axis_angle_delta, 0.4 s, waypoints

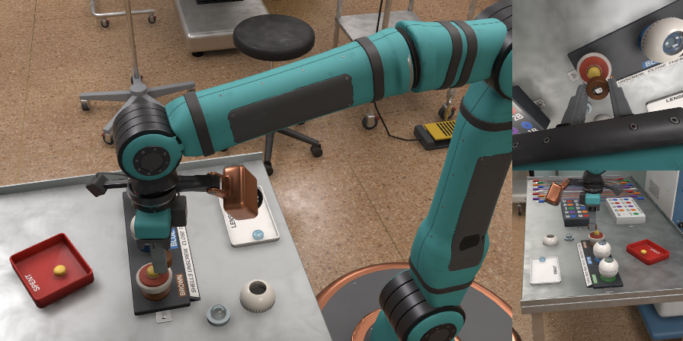R 551 -163 947, 0 0 -100, -53 -85 0, 31. Camera 807 457 1655, -45 -64 -63, -82 57 1

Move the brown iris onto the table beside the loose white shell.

position: -8.2 3.5 -3.8; rotation: -0.01 -0.02 1.00 1.1; gripper: 2.8
